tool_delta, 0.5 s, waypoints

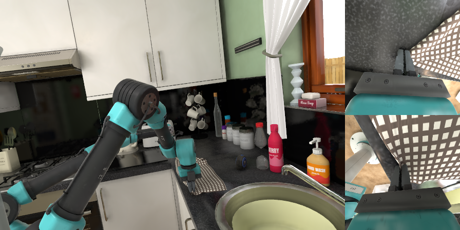R 24 474 896, 0 100 0, 99 0 14, 3. L -34 451 1337, 41 90 13, 19 5 -98, 2. Camera 488, -2 14 99, 99 13 0

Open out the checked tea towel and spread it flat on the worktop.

R497507482498500500498 L510501487502503501503
